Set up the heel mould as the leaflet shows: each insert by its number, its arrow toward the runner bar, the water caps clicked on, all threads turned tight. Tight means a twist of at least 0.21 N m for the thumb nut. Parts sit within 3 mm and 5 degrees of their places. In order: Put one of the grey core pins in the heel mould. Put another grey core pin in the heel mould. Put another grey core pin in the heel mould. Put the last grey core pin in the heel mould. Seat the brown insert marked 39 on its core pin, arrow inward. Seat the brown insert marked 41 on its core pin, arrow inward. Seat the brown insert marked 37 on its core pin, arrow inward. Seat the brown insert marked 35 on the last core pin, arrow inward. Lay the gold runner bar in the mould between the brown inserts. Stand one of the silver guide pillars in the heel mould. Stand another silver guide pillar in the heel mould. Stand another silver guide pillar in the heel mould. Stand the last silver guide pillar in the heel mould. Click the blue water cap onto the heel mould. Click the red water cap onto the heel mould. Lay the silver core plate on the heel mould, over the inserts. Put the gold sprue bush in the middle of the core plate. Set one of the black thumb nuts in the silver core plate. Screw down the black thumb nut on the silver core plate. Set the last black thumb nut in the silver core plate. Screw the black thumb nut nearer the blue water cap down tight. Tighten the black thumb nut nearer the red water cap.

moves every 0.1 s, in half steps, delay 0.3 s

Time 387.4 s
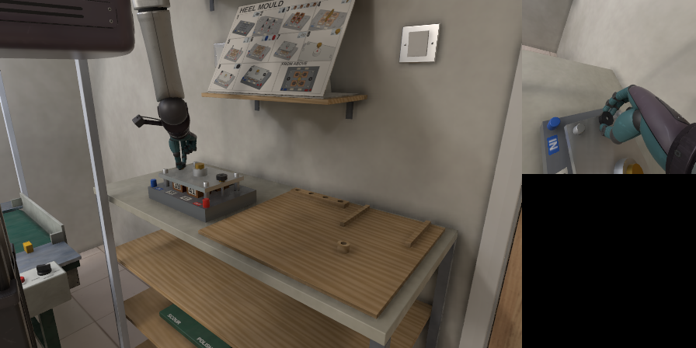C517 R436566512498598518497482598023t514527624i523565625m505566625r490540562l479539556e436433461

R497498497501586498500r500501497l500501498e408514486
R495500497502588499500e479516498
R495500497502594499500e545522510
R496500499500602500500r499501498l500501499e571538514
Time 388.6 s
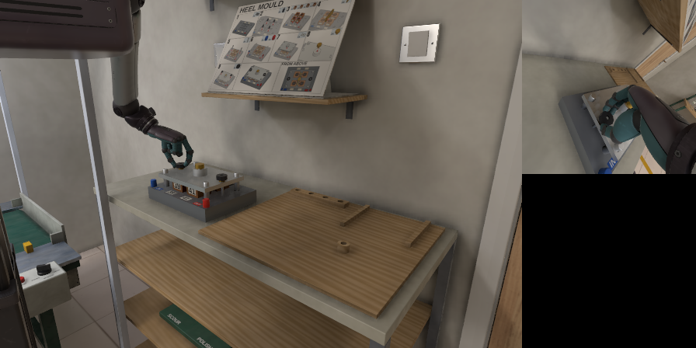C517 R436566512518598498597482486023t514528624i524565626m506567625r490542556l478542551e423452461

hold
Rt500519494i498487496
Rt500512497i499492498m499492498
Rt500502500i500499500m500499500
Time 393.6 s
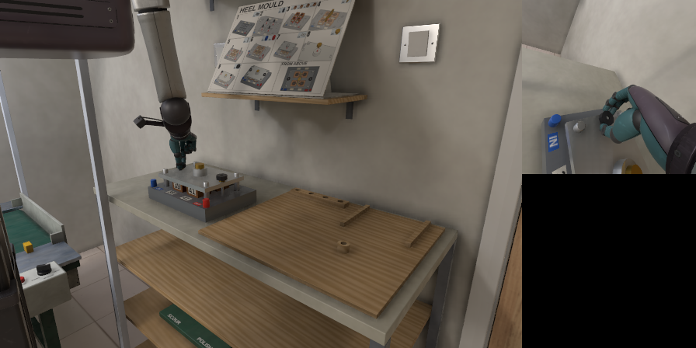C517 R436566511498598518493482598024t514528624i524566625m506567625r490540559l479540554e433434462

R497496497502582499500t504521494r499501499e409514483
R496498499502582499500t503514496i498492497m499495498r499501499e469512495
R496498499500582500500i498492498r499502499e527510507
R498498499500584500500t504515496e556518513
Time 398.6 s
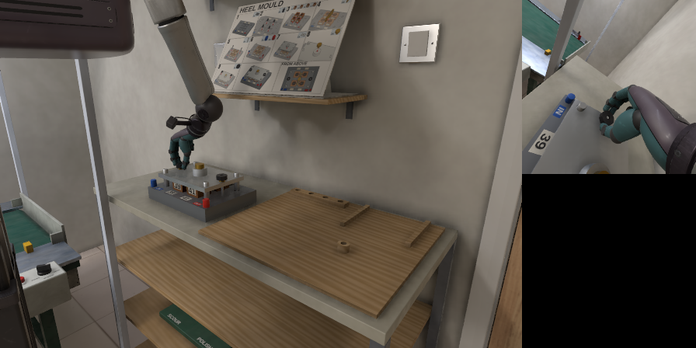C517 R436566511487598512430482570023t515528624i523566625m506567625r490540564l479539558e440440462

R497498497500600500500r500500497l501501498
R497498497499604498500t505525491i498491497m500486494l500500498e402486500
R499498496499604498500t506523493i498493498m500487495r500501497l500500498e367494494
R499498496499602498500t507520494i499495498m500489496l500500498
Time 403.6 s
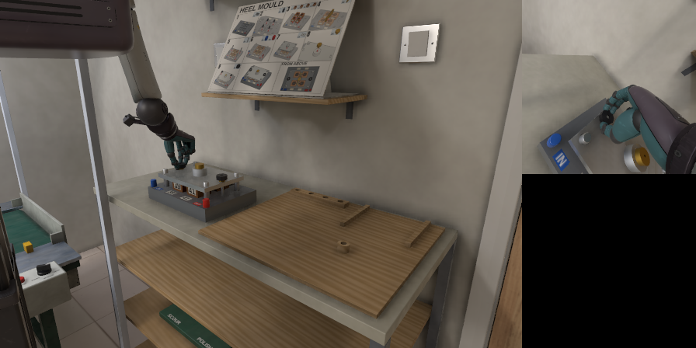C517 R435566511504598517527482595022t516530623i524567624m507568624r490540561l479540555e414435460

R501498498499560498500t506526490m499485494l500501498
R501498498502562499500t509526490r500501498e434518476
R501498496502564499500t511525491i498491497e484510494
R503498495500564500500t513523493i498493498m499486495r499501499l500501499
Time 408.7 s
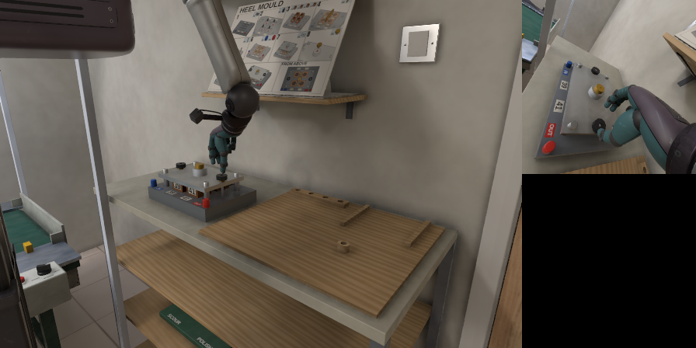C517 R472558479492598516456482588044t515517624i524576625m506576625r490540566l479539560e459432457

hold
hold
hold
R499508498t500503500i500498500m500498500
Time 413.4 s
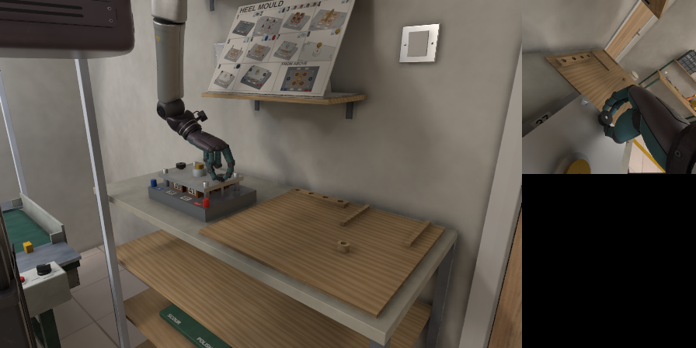C517 R473566480516598492589482458022t506529623i525566625m506567625r490543556l478541551e451439460

R500498494502456499500t507490501i499508500m500509500r500500504l501497503
R500498494502422499500t507494501i498505500m500503500r500499505l501498505
R500498494502392499500t506499501i498501500r500499503
R498498492500380500500t505500500i499499500r500497504e417466508
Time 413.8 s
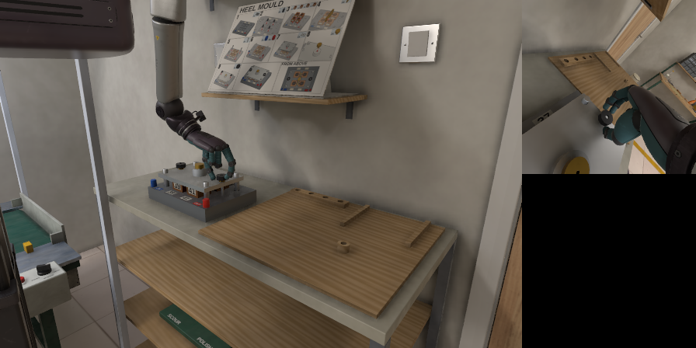C517 R472566480517598493591482463034t507523623i525572625m506573625r490542557l478541551e451439460

R497498490498386501500r500498503l500501503e431482506
R495500489498414501500t502500500i500499500r500498503l500500503
R497500490498448501500t500500501r500500502l500500503
Rt499500500r500500502
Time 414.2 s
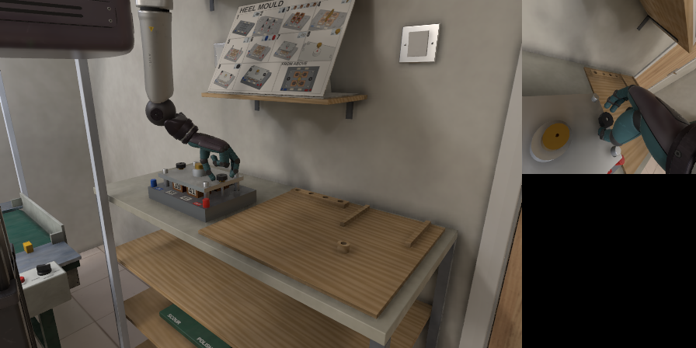C517 R473566480518598504597481518039t515520624i524575625m506574625r490540562l479539556e442433461

R499498496
hold
hold
Rt500505500i500495500m501494500
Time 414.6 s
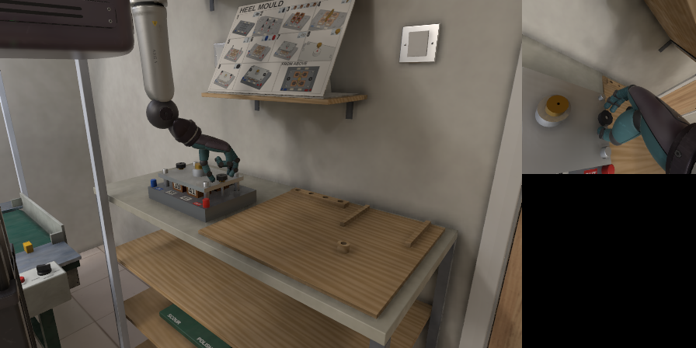C517 R473566479516598508587482546039t516520624i524574625m506574625r490540565l478539559e437432461

R499498498500502500500t500510500m501490500
R499498498500504500500t500506500i500495500m500495500
Rt500504500i500495500m500498500
R499500496501506502500t500499500i500499500m500498500
R499500496500508500500t501514496i499493498m500491497r500501499l501500499
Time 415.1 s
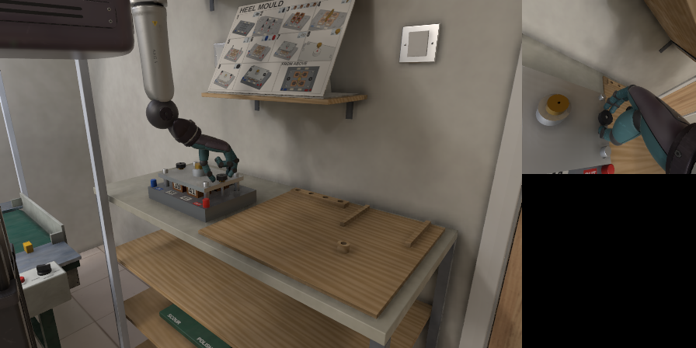C517 R472566479516598508587482546031t515524624i524570626m507569625r490540566l478539559e437432461

R499500498500518500500t503526491i498487496m499485494r500500497l501500497
R499498498502528499500
R499498498502542499500t503525491i498487496r500500497
R499498498502552499500t504527490i498486496m499484494r500500497l500500498
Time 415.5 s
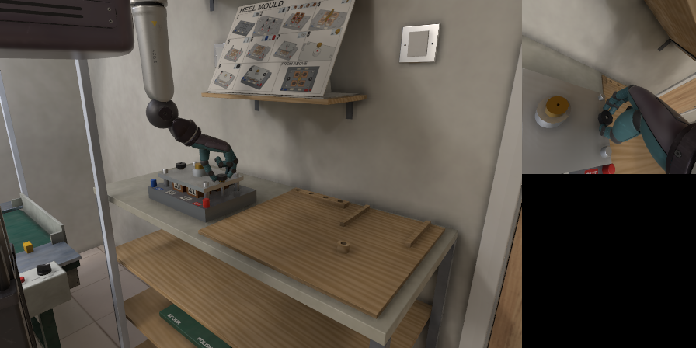C517 R473566479516598508588482543026t515527624i524568626m507568626r490540566l479539559e437432461

R499498498500558500500t506529489i498486495m499483493l500500498
R499498498498560501500t508527490i498487496m500484494r500500497l500501498
R499498496498562501500t509525491i498488496m500487494r500501497l501501498
R499498498500562500500t511522493i498490497m500489495l501501498
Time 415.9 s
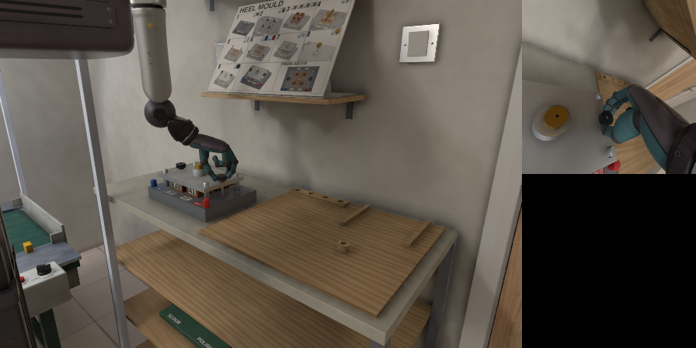C517 R472566480518598505595482525023t511529623i524566625m506567625r490540562l479539556e437433461

R499498498500562500500t511519494i498491498m499490496r500501498l500501498
R499498498500562500500t513517495i498493498m499491497r500501498l500500498
R500496500500556500500t514516496m500492497l500501498
R500498500500546500500t515514496i498494498r499501499l500501499
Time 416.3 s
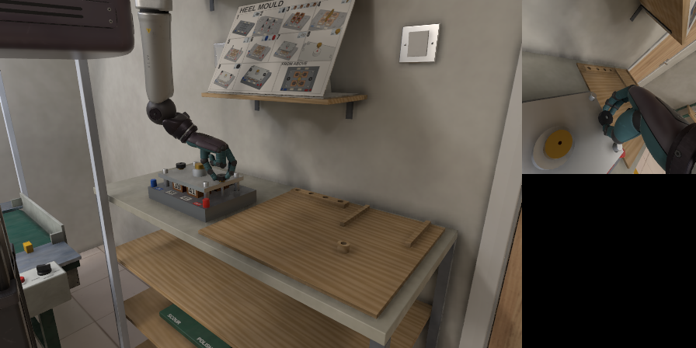C517 R472566480518598499598482493021t508530623i525565625m506566625r490540559l479541553e442434461

R498496501500530500500t516513497m500494498r499501499
Rt516511497i497494498
R502496506502508499500t514512497i497491497m500498499r500502499
Rt513512497
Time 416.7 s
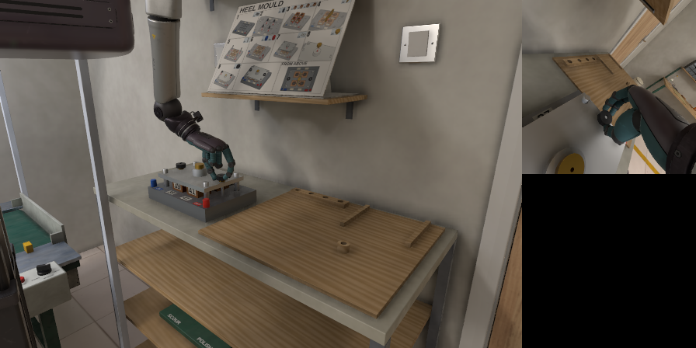C517 R472566479517598493591481464020t507530623i525566625m506565625r490541557l479542551e448438460

Rt514513496i498490497
Rt515515495i499489497m500498499
Rt508507499i499495499m500499500
Rt500499500i499500500m499500500
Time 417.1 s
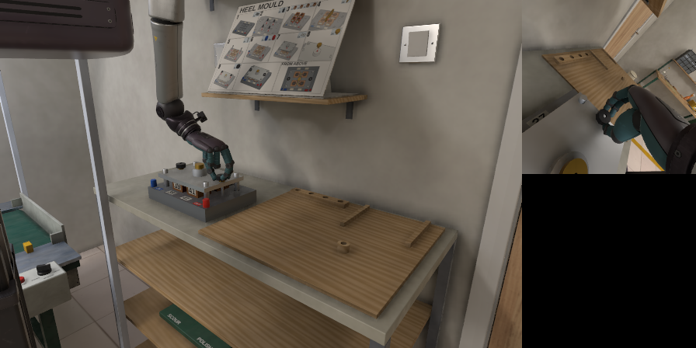C517 R472566478516598491588482457018t510531623i523567625m506562623r490543556l478542551e449439460

Rt500497500i500502500m500502500
Rt501495500i500504500m500504500
Rt504491501i501507500m501510501r500499502l500499501
Rt506491501i500507500m501511501r500498506l500500503
Rt506493501i500502500m501511501r500499504l500499504
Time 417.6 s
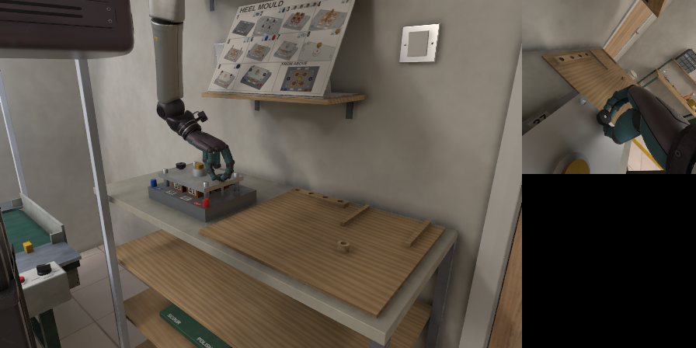C517 R472566479516598491588482456022t508529623i523569625m506563624r490543556l478542551e449439460

Rt503497501m500504501r500497504l501497504
Rm500500501r500498504l501498505
hold
Rt501500500
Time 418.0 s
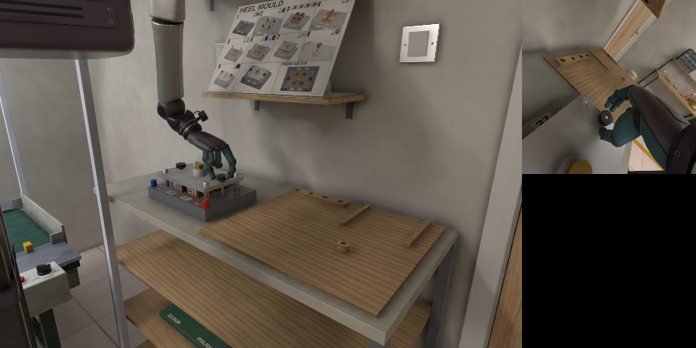C517 R472566480516598492588482456040t514520624i523575625m507576625r490542560l478541554e449439460

Ri501500500r500500502l500500502
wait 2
R499468498t501496500i500504500m500503499r500501501
R499438496500496500500t501495500e498440494
R495420485502478501500t500497500i500503500m500503500e487410491
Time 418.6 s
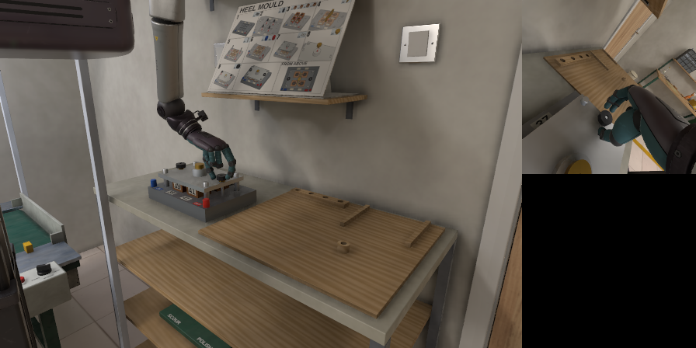C517 R472566480516598492588482457039t515520624i524574625m507574626r490539565l479539559e449439460

R488422468503458503500
R482436453502438506500
R477448444500426508500
R478458440500420508500
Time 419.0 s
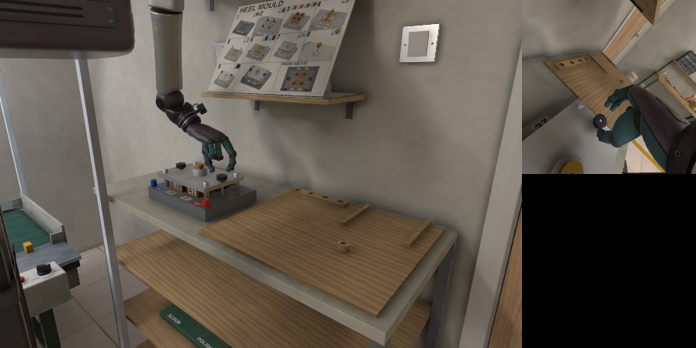C517 R472559479517598493589482459046t516516624i524577625m507577625r490540566l479539560e449432460

R476464440499418511500
R475464438498416509500
R475464438497416509500
R475464438497416509500
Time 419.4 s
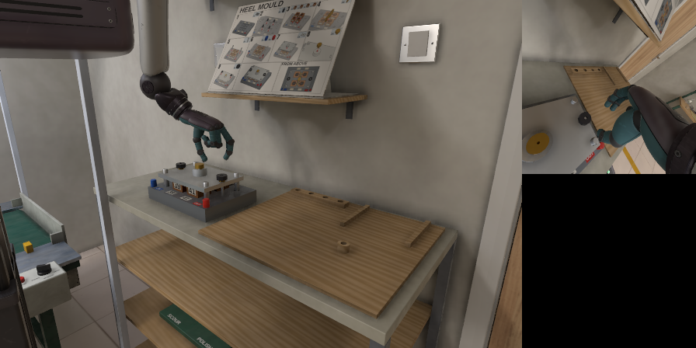C517 R470550472515599500599485495046t515516624i524577625m507578626r490540566l479539560e443416457

R474466441495418510500
R474466441495416510500
R473466443494416508500
R473466443494416508500
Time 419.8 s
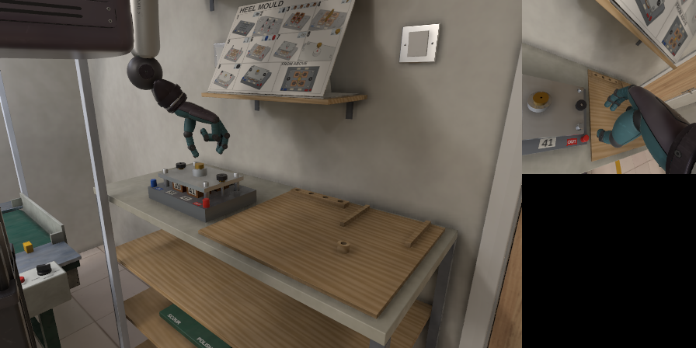C517 R466544463509600504591490541046t515516624i524577625m507578626r490540566l479539560e440408454

R473468445496420507500
R478486454495434506500
R484506467497454505500
R492514481499474502500
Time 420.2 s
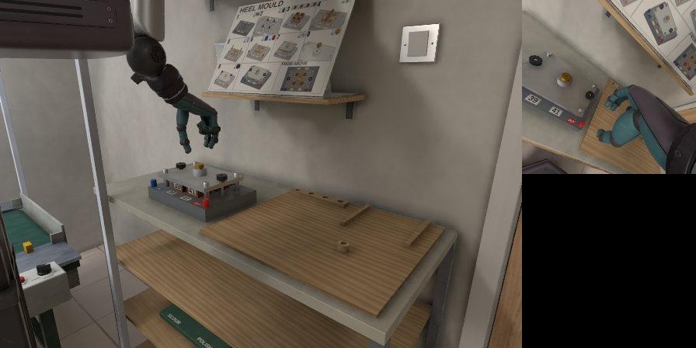C517 R462538454503600502563496577046t515516624i524577625m507578626r490540566l479539560e448403451

hold
R499504496
hold
hold
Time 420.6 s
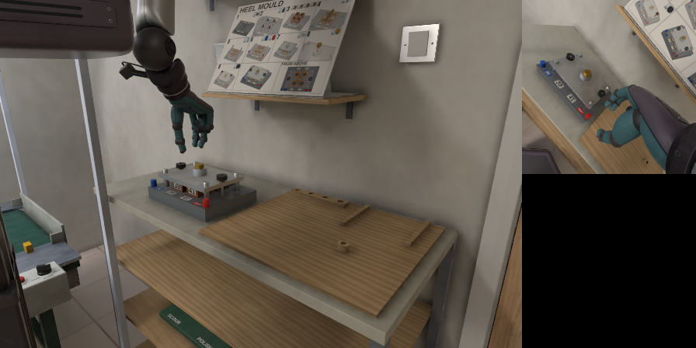C517 R459538448500600500537500593046t515516624i524577625m507578626r490540566l479539560e455404449

hold
hold
hold
R501500498
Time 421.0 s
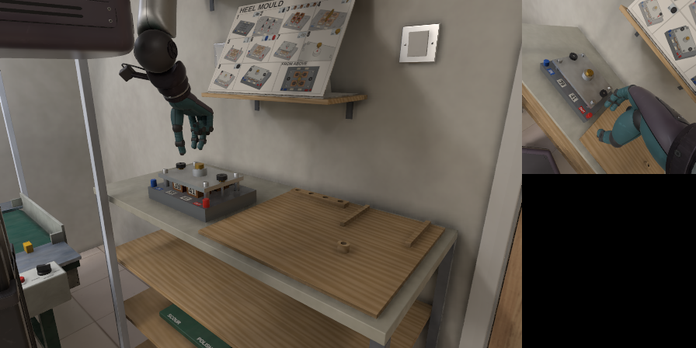C517 R459538448500600500536500593046t515516624i524577625m507578626r490540566l479539560e456405449

hold
hold
hold
R499498498
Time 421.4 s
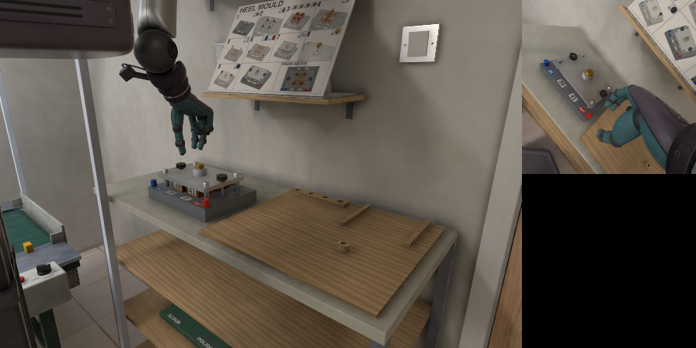C517 R459538448500600500536500593046t515516624i524577625m507578626r490540566l479539560e456405449

hold
hold
hold
hold
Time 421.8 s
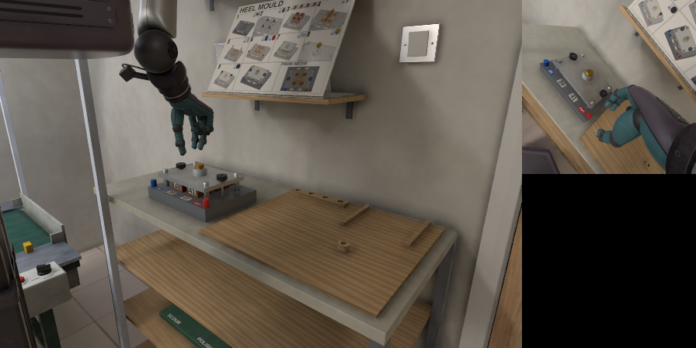C517 R459539448500600500536500593046t515516624i524577625m507578626r490540566l479539560e456405449

done
